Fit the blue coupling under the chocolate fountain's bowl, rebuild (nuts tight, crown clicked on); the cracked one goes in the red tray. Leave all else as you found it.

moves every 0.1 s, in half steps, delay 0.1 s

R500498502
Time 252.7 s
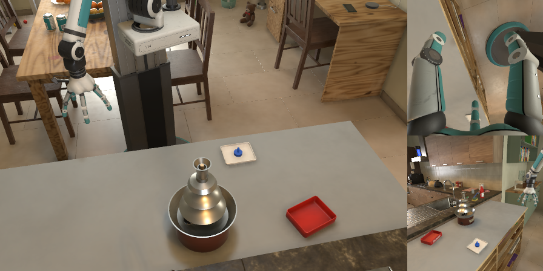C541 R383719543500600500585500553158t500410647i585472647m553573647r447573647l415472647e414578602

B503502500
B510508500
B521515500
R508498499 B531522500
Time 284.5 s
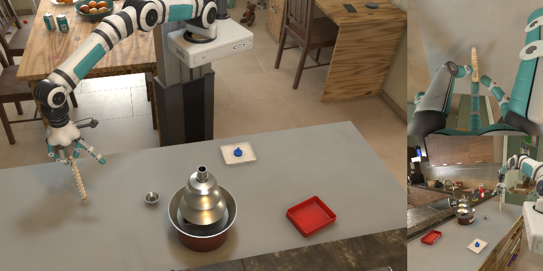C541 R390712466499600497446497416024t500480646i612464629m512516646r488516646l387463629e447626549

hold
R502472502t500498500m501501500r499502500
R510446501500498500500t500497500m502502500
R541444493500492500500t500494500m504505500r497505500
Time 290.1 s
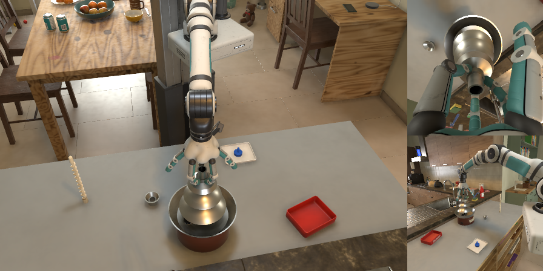C541 R498700436500600493506493400031t500477646i599468640m514519646r486519646l402468641e496613539

R500436504i495502503l504501502
R500422504l505501502
R500432502
R500448502
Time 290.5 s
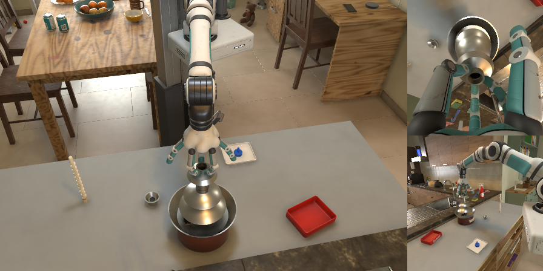C541 R498691436501600493506493400031t500477646i594469643m514519646r486519646l407470643e496610541

R500472502i498501501r509490494l502501501
hold
hold
R513468513500498500500
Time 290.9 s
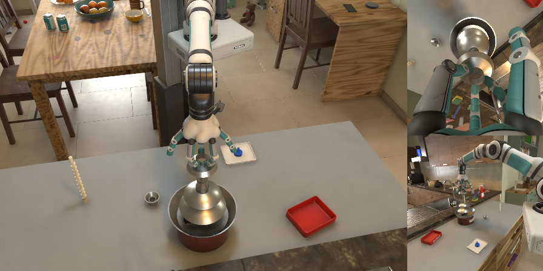C541 R498682436500600493506493400031t500477646i592470644m514519646r486519646l411471645e496609542

R528444524500494500500
R551472540500490500500
R568522552502486500500i498500500
R576550554502484500500
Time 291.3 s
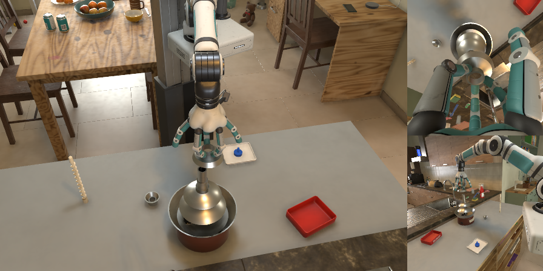C541 R504676440501600493510493401031t500477646i592470644m514519646r486519646l411471645e499602546

R574558554500486500500
R572560554500486500500i499501501m491489493
R572558554502484500500
R572558554502484500500
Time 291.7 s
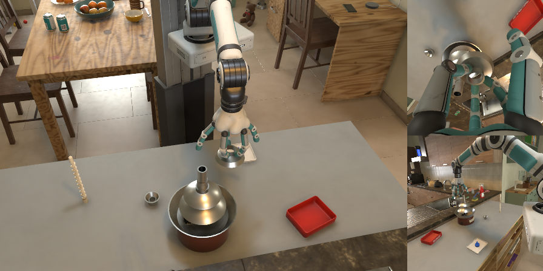C541 R521688451501600493521493402031t500477646i590470644m514519646r486519646l411471645e505596552

R572558554500486500500
R572558554500486500500
R572558554502486500500
R572560552502486498500
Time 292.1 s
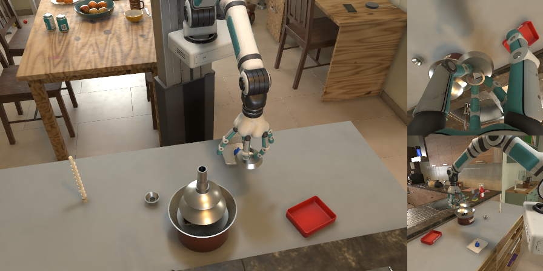C541 R535700461501600494531494405031t500477646i589471645m514519646r486519646l411471645e512595555

R570560552500486498500
R564562549500486500500
R559564545500488500500
R551568538500490498500
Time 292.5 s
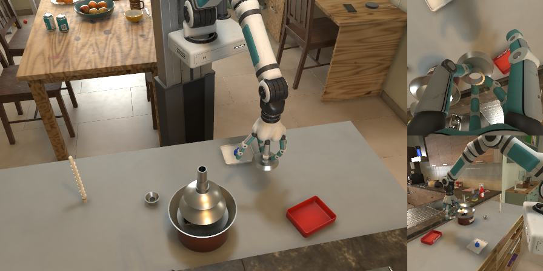C541 R553715473502600495542495409031t500477646i589471645m514519646r486519646l411471645e520597555

R545570534502490498500
R536572529502492500500
R528574522500494500500
R521572518
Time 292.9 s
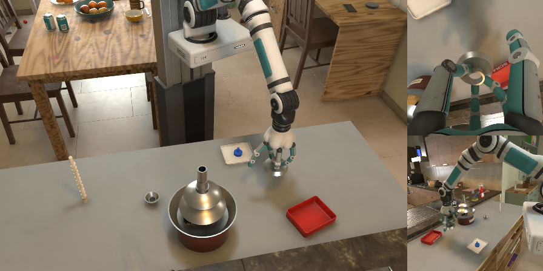C541 R564731480502600496548496413031t500477646i589471645m514519646r486519646l411471645e528604553

R515570513500496498500
R509570509
R506568506
R502564504
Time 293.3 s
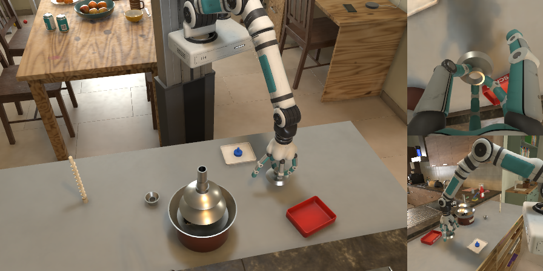C541 R568748483502600497551496414031t500477646i589471645m514519646r486519646l411471645e532613549

R498556502
R496542500
R498526500498500500500
R498512502
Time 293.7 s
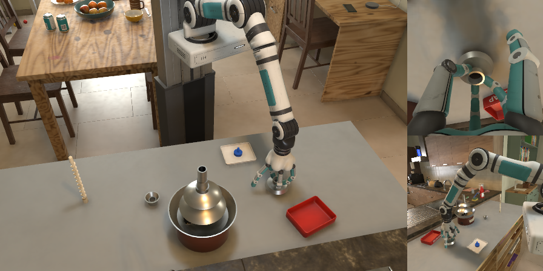C541 R569760483502600497551496414031t500477646i589471645m514519646r486519646l411471645e534622545

hold
hold
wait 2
R496498500
R496498498
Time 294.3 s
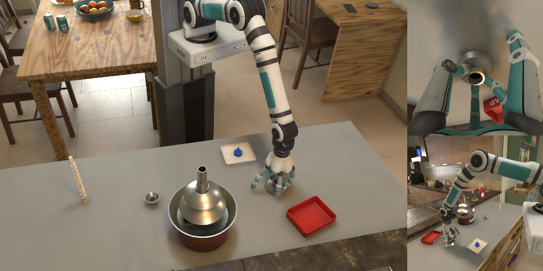C541 R569762483502600496551496414031t500477646i589471645m514519646r486519646l411471645e535623545

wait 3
Rt500508496m496494497r504495497
Rt500501500m500499500r500499500
Rt500499500m500501500r500501500
Rm500501500r500501500
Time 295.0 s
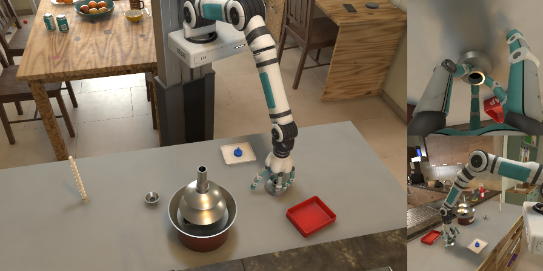C541 R568762483502600496551495414032t500476646i589471645m514519646r486519646l411471645e534623545

Rt500499499
Rm501501499r499501499
Rt500495500i502499499m503504500r497504500l498499499
Rt500494500i512496493m504505500r496505500l488496494
Rt500495501i515495491r497504501l484495491
Ri515495491m501502500l485495490
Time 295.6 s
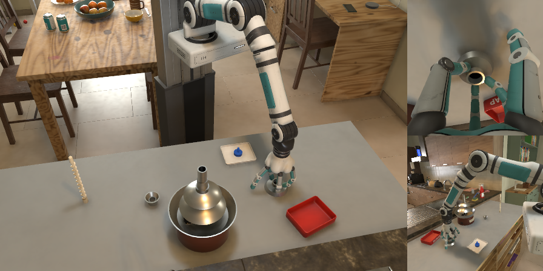C541 R568762483502600496551495414042t500471646i592470644m517524646r483523646l408470644e534623545

Ri512496491l489496492
Ri510497492l491497492
Rl493498494
hold
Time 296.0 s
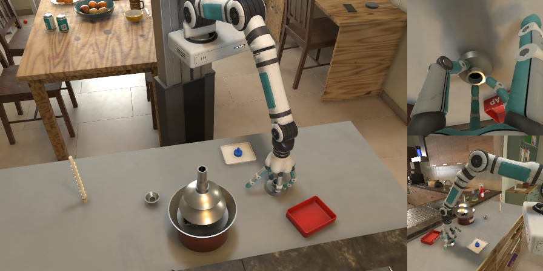C541 R568762483502600496551495414047t500468647i608465633m518526646r482525647l391464632e534623545

hold
R496470500t500497500i501500499m502503500r498503500l496499496
R492442493t500499500m501501500r499502500
R480428472500506500500t500495500m503504500r497504500
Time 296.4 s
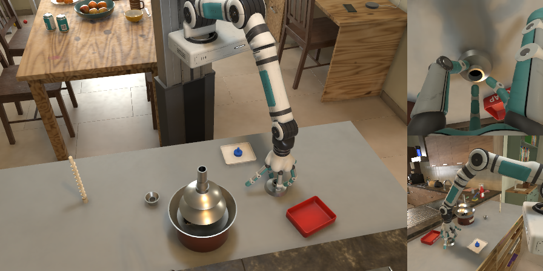C541 R568758482502600496551495414049t500467647i612464630m519527646r481526647l390464632e534621545

R466430449500510500500i501499498
R457430434500512500500
R453434434500512500500
R453434434498512500500i502499498
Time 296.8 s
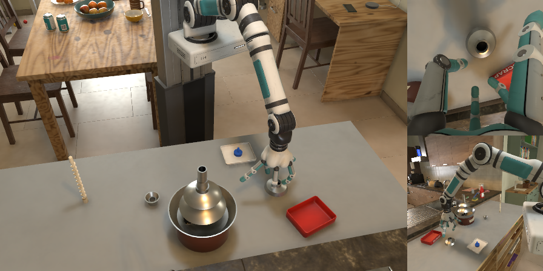C541 R561743471502600496544495411057t500463647i610464632m521530646r479529647l390464632e528615546

R453432434498512500500i502499498
R453432438498512500500
R449432440498512500500i504499496
R444430445498512500500
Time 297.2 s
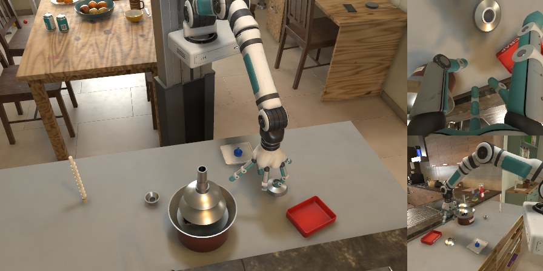C541 R552730459502600495537494407058t500463647i609464632m522530646r479530647l390464632e521613544

R440430449500514500500
R435430455500514500500
R433432461498512500500
R430430466498512500500
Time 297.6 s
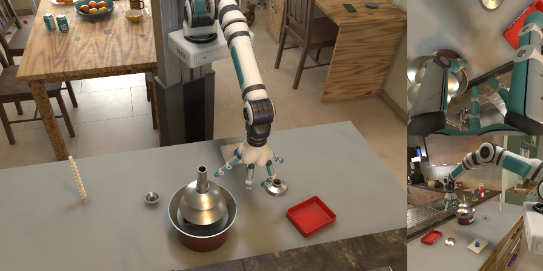C541 R537714446502600494527494404058t500463647i610464632m522530646r479530647l390464632e514613542

R426430472498512500500
R424432478498512500500
R421434482498512500500
R421432484498512500500
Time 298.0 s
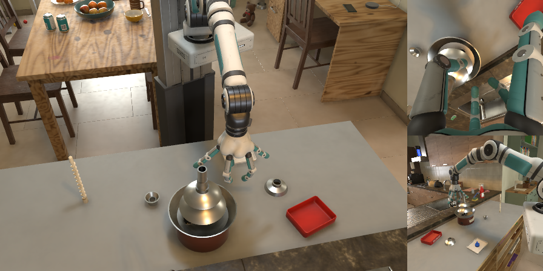C541 R521699440501600492518492402058t500463647i610464632m522530646r479530647l390464632e507609542

R421434484500512500500
R423438486500512500500
R429450486500512500500
R450482492498508500500
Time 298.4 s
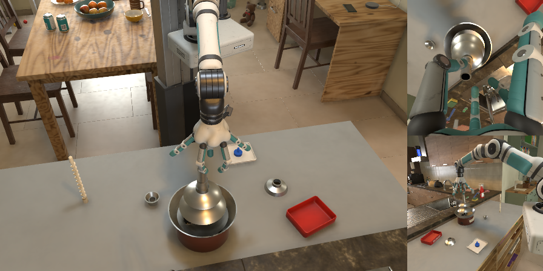C541 R503685436501600492509492401058t500463647i610464632m522530646r479530647l390464632e499607543

R474514498498504502500
R490518501500502502500
hold
hold
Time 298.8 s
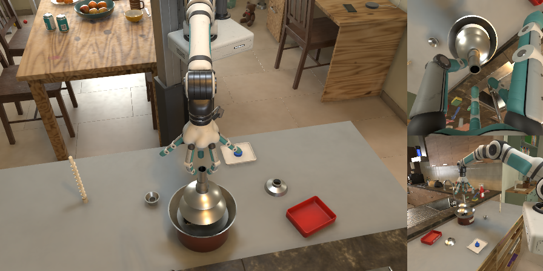C541 R498687435500600491506491401058t500463647i610464632m522530646r479530647l390464632e496609542

hold
hold
R502498502
R504498504
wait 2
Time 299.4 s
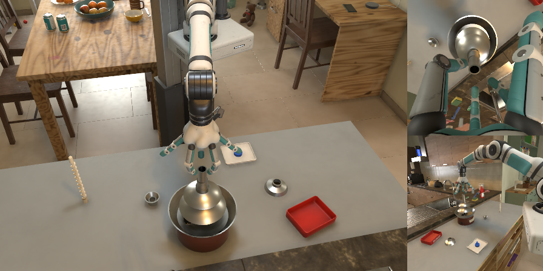C541 R498687435500600491506491401058t500463647i610464632m522530646r479530647l390464632e496609542

hold
R500520504
R500540506
R500552506
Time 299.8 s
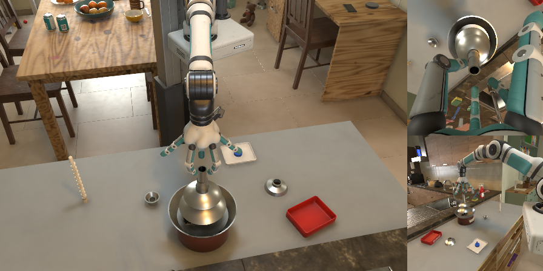C541 R499687436500600491506491401058t500463647i610464632m522530646r479530647l390464632e496609542

R500552504
R500552502
R500552502
R500552504
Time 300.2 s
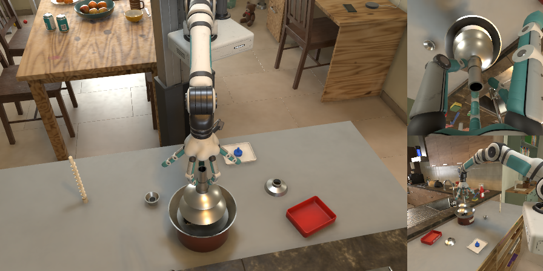C541 R499700436500600491506491401058t500463647i610464632m522530646r479530647l390464632e496612540

R500546504t500502500i503499497m499499500r501498500l497499497
R500536504t500502499
R500524502t500508497i501500499m496495498r504495498l499500499
R500510502t500502500i503499497m499498500r501499500l498499498
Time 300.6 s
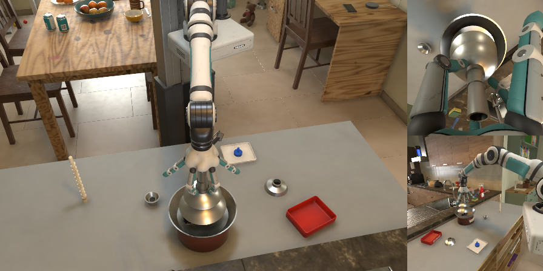C541 R498711436500600491506491401055t500464647i610464632m521529646r479528647l390464631e496615538

Rt500505499i502499498m498496499r503496499l499499499
Rt500497502i504499496m501501501r499501501l497499497
Rt500501501m499498501r501498501
Rt500504501i503499497m497496501r503496501
Rt500509500m494493500r503496500
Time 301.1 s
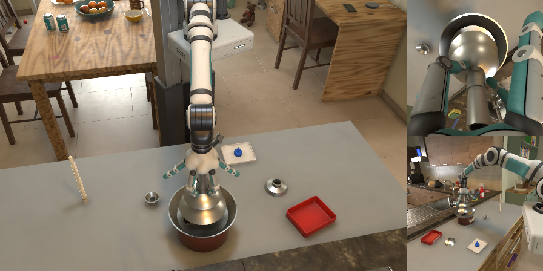C541 R498712436500600491506491401049t500467646i610465632m520527646r481526646l389464631e496616538

Rt500505500m497496500r504495500
Rt500505500m497496500r504495500
Rt500505498m497496498r503496498l498499498
Rt500511494i499500500m494491495r506492495l501500501
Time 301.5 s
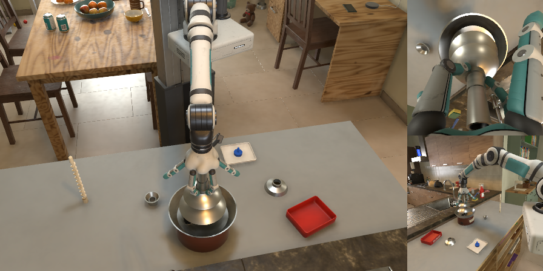C541 R498712436500600491506491401039t500473647i610464632m516523647r484522648l390464632e496616538

Rt500512493i496501503m493491494r507491494l504501504
Rt500511494i494502505m494492495l507502505
Ri495502504r506493496l507502506
Rl506502505
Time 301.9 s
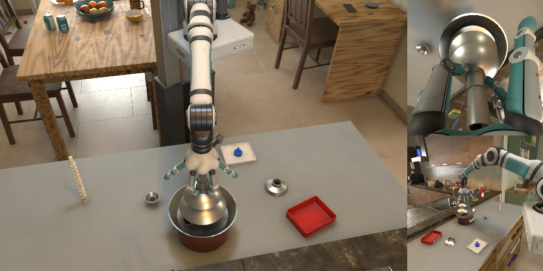C541 R498712436500600491506491401036t500474646i603466637m516521646r484521646l394465635e496616538

Ri499500501l506502504
hold
R500490504l502501501
R500478504
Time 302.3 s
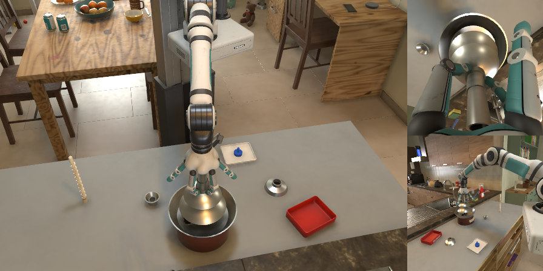C541 R498712436500600491506491401037t500474646i600468640m516521646r484521646l401467640e496616538

R500458502
R500438502i499500500
R500424502
R500422504t500511495i498501501m493492496r507492496
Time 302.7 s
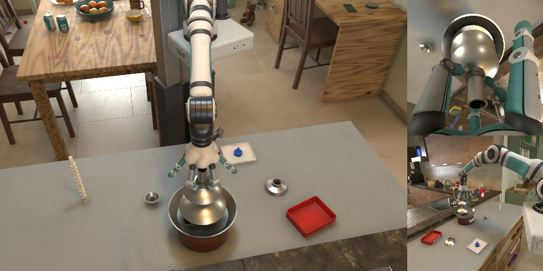C541 R498704436500600491506491401037t500474646i600467640m516521646r484521646l405469643e496613540

R500422504t500513494i495502503m492491495r508491495
R500424502t500514493i494502503m491489494r509490494
R500434502t500515493r509489494
R500450502i496501502
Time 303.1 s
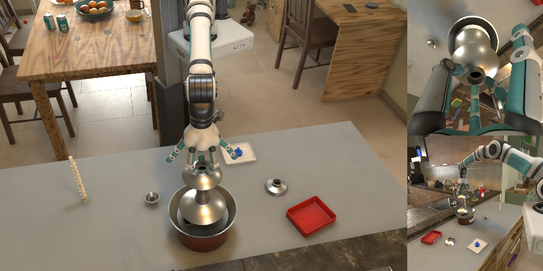C541 R498688436500600491506491401036t500474646i595469642m516521646r484521646l405469643e496608542

R500466502i496502502
hold
hold
R500498504
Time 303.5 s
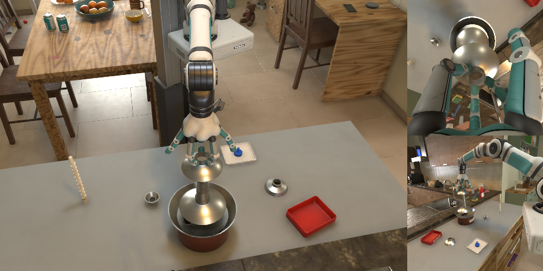C541 R498680436500600491506491401036t500475646i591471645m516521646r484521646l405469643e496607543

hold
R505480510
R511450519500498500500
R523450540500494500500
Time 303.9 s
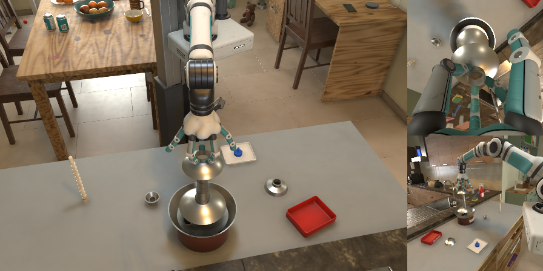C541 R499679436500600491506491401036t500475646i590471645m516521646r484521646l405469643e496606544

R539486567500490500500
R549520584502488500500
R551536586502488500500t500513494i499500500m492490494r508491494
R550544582502490500500t500515493m491489494r509489494
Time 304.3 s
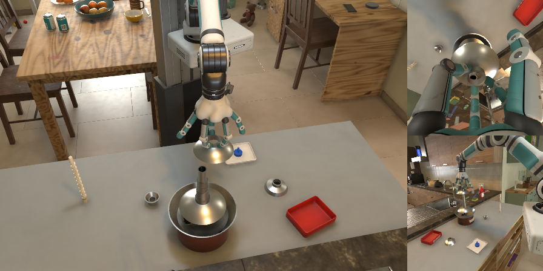C541 R508677451501600492513492401036t500475646i590471645m516521646r484521646l405469643e499593554

R550546582502490500500
R546548580502490500500
R544550578502490500500
R541554569502490500500
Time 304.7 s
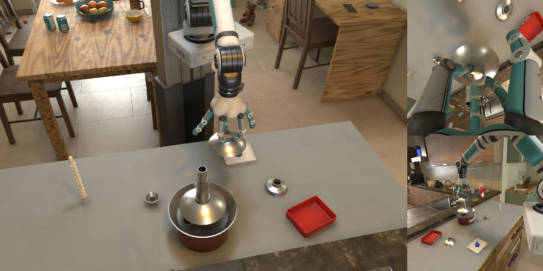C541 R519688468501600493521493402036t500475646i589471645m516521646r484521646l405469643e503584564

R535560561502490498500
R530564553502492498500
R525568544500494500500
R519570536500496500500
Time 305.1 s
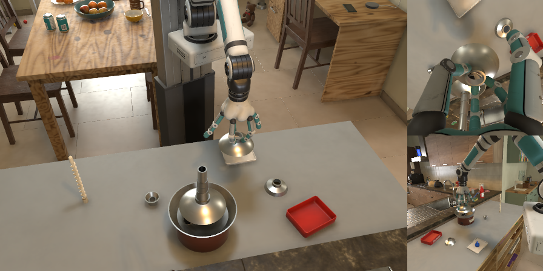C541 R527702480502600494527494404036t500475646i589471645m516521646r484521646l405469643e506582567

R514572529t500513494m492490494r509491494
R510570521500498500500t500514493m491489494r510490494
R507568515t500510496m494492496r507493496
R503568510500498500500t500511495m492491495r508492495
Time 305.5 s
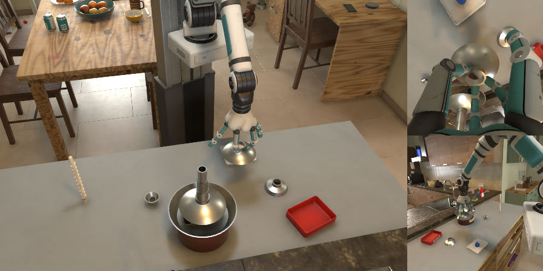C541 R531718486501600494529494405036t500475646i589471645m516521646r485521646l405469643e510586563

R502566506t500513493m491490494r508491494
R500562502t500514493r509490494
R498562500t500515493m491489494
R498562502
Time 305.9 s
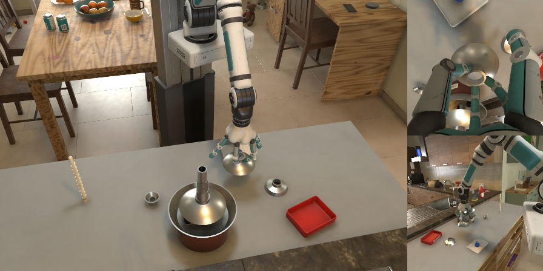C541 R531732486501600494530494405036t500475646i589471645m516521646r485521646l405469643e512593556

R498562504t500513494m491490495r508491495
R500562502t500514493m491490494r509490494
R500564500m490489494
R498562502m490489493
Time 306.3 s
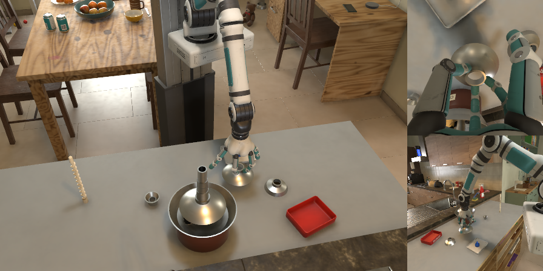C541 R531747487501600494530494405036t500475646i589471645m516521646r485521646l405469643e514601550

R498558502
R498546502
R498532502t500510496m493492496r507493496
R500518502t500511495
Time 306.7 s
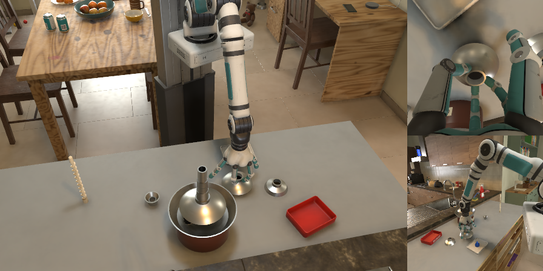C541 R531759487501600494530494405036t500474646i589471645m516521646r485521646l405469643e515610544

R500506502
hold
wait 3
R496498500
hold
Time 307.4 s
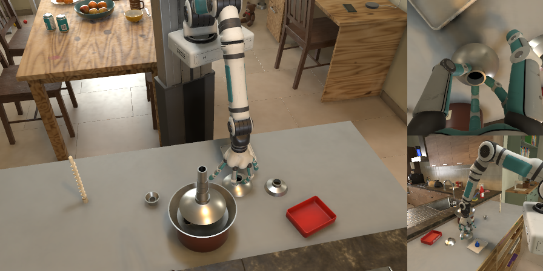C541 R531761487501600494530494405036t500474646i589471645m516522646r485521646l405469643e516612543

R498500500
hold
Rm492491495r508492495
Rt500509496m494493496r506493496l496499497
Rt500503499m498497499r502498499l499500499
Rt500499500m500501500r500501500l499500500
Rr500501500
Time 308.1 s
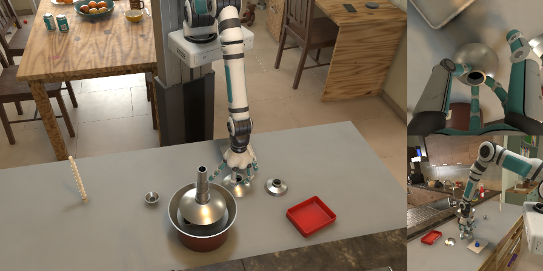C541 R531761486501600494530494405037t500474646i589471645m516522647r484522646l407470644e515612543

Rt500499500m500501500r500501500
Rt500499500m501501500r499501500
Rt500496500i504499498m502502500r498502500l496499498
Rt500493500i510497495m504505500r496505500l492497495
Rt500492500i513496492m503504500r497504500l492497494
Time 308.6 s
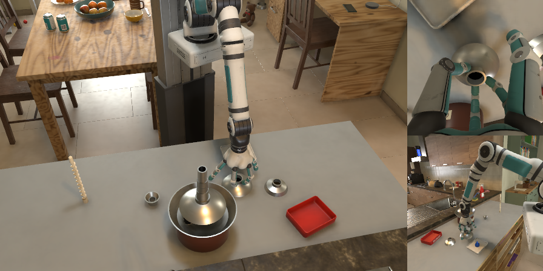C541 R531761486501600494530494405041t500472646i589471645m517524647r483523647l405469643e516612543

Rt500496500i516494490l489496491
Rt500499500i514495490m500501500l493497494
Ri511496492l491497493
Ri506498495l494498495
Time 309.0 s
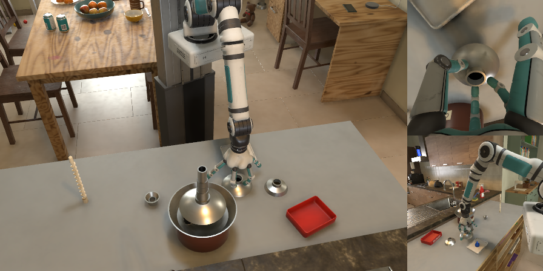C541 R531761486501600494530494405053t500465646i606465635m520528647r480527647l394465635e516612543

hold
Ri501500499
R498494502t500498500m501502500r499502500l499500499
R498470502m502502500r498502500
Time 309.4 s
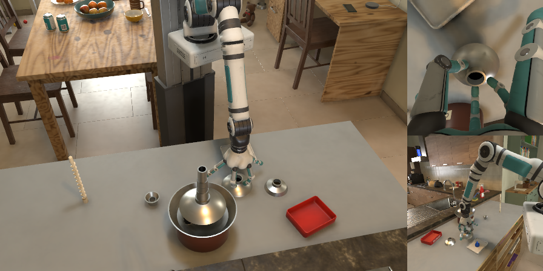C541 R531761486501600494530494405052t500466646i612463630m520528647r480528647l388463630e516612543

R498442500i502499498m501501500r499502500
R491416491498496498500t500496500m503503500r497504500
R481404484498494498500t500493500m504506500r496506500
R470402472498492496500t500490500i501500499m506508500r494508500
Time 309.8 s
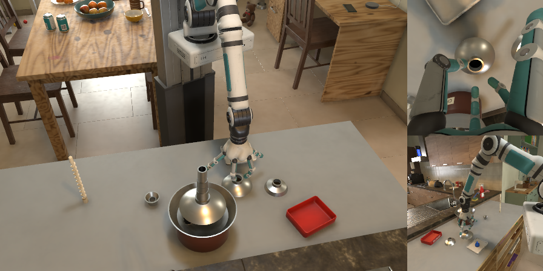C541 R530747485502600493531492405060t500462646i612463630m522530647r478531647l389464631e514604547

R463410463496488496500t500489500m507509500r493509500
R457414456494486496500t500489500m507510500r493509500
R455416454494486496500t500489500m507510500r493510500
R454416452494486496500t500490500m507509500r493509500
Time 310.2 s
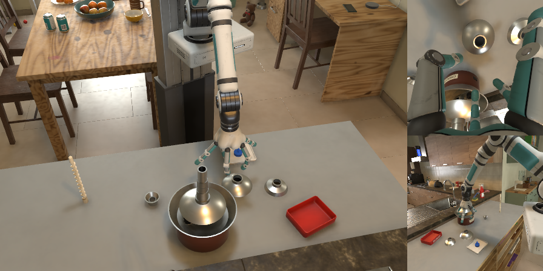C541 R522727477506599490539488409085t500449646i613463629m530541647r470541647l389464631e507594554

R454418452492486495500t500493500
R454418452492486495500
R453416454494486496500
R453416454492484495500r500501500
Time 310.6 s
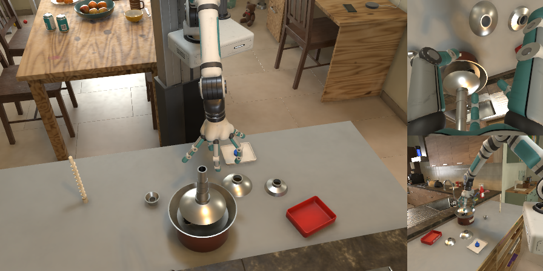C541 R513712467511598486547483414102t500441646i613463629m535548647r465548647l389464631e500589558

R454418452492484495500
R452420450492486495500
R450426448490486495500
R446452446490484495500
